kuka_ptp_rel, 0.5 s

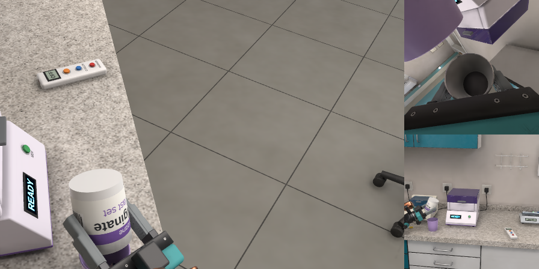R joints -71 -9 133 -139 70 157, 383 508 168, 81 45 39, -55 81 21, 70. Camera -53 525 719, 69 -24 -68, -26 -96 7

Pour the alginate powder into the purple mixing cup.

PTP_REL {A1 -0.01, A2 -0.19, A3 -0.13, A4 0.38, A5 -0.57, A6 -0.29}
GRIP(60.4)
